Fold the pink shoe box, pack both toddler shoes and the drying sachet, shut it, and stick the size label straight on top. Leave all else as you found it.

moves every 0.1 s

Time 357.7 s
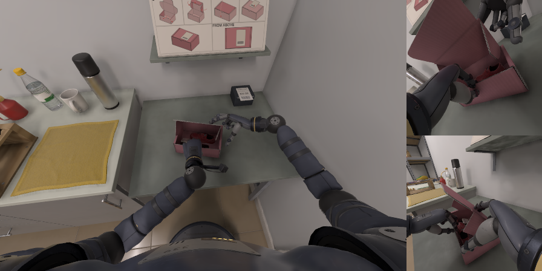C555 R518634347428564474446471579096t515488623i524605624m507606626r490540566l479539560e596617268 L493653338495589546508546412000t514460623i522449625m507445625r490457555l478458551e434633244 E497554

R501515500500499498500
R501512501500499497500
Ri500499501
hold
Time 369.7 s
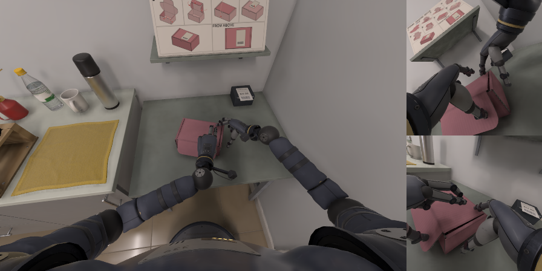C555 R525649356450586508465472589096t515488623i523604625m506607625r490540566l479539560e599617263 L510645344509575565489566426096t515512622i524394624m506394625r490460566l479461559e430629259 E497554

hold
Rm498476502
hold
hold
hold
hold
hold
Rm498476501
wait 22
Rm497477502
hold
hold
hold
hold
hold
hold
hold
Rm498477501
hold
hold
hold
hold
hold
hold
hold
Rm499477501 L500501507
L501501510e501498508
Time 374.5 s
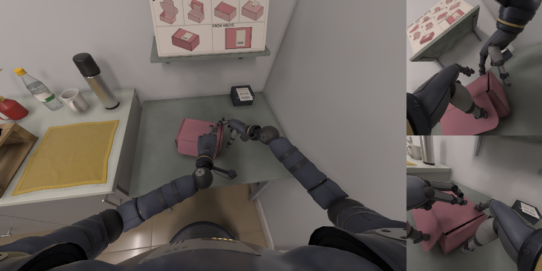C554 R525649356450586508465471589096t515488623i523604625m506606625r490540566l479539560e599617263 L511645345509575565489566426096t515513622i524394624m506394625r490460566l479461559e430629259 E497554

L501499510
Rm498478501 L500497511
L500494511
R500511496 L501492509501500500500
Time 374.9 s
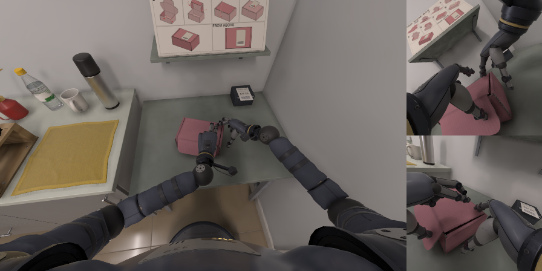C554 R525649356450586508465472589096t515488623i523604625m507605625r490540566l479539560e600617263 L511643347509576565489565425096t514515621i524394624m506394625r490460566l479461559e431628262 E497554

R500510496 L501491508500500500500
Rm498479502 L501491507
L501494506
R500509496m498480502 Lt501494502
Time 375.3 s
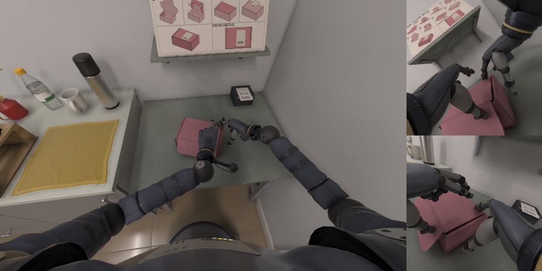C555 R525649356450586507465472589096t515488623i523604625m506605626r490540566l479539560e600617263 L511640348509576564488565425096t514513622i524394624m506394625r490460566l479461559e431627263 E497554

hold
Lt502494502
Rm498481501 Lt502493502
hold
Rm498482501 Lt503494501
hold
L500500504
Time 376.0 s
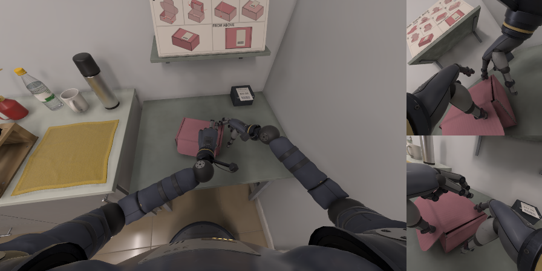C554 R525649356450586507464472589096t515488623i523604625m506605626r490540566l479539560e600617263 L511640348509576564488565425096t514513622i524394624m506394625r490460566l479461559e431627263 E497554

Rm498483501 Lt503494502
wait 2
Rm498484501
Lt502494501
Rm498484501
Rm498485501
